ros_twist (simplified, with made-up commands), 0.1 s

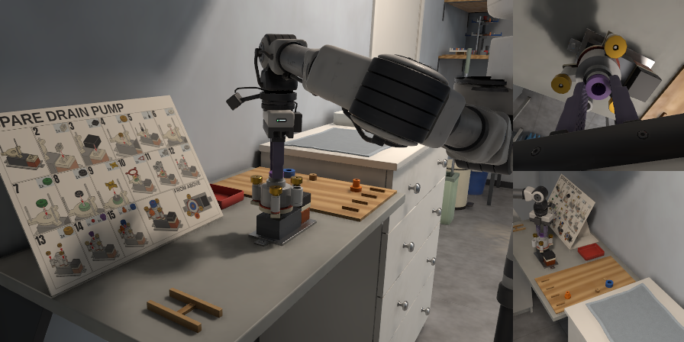R 615 17 138, 1 0 -100, 34 -94 0, 28. Base. Camera 419 858 363, 26 -93 -26, -96 -27 1

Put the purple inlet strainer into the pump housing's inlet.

twist: {linear: {x: 0.000, y: 0.000, z: 0.000}, angular: {x: 0.00, y: 0.00, z: 0.00}}
gripper: {position: 0.038}
cmd_vel: {linear: {x: 0.000, y: 0.000}, angular: {z: 0.00}}
